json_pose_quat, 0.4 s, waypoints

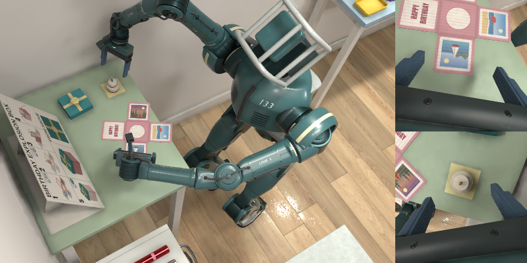R 357 -481 911, 30 11 -95, 36 -93 0, 90. L 485 -144 871, -43 -48 -76, -73 69 -3, 110. Base. Camera 862 478 2285, -37 -35 -86, -78 62 9
{"right": {"position": [0.357, -0.481, 0.911], "rotation": [0.028, -0.971, -0.179, -0.158], "gripper": 0.090}, "left": {"position": [0.485, -0.144, 0.871], "rotation": [0.311, 0.367, -0.864, 0.148], "gripper": 0.110}, "base": [0.000, 0.000, 0.000]}

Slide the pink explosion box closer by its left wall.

{"right": {"position": [0.352, -0.487, 0.898], "rotation": [0.032, -0.965, -0.195, -0.170]}, "left": {"position": [0.478, -0.161, 0.847], "rotation": [0.341, 0.408, -0.830, 0.167]}}
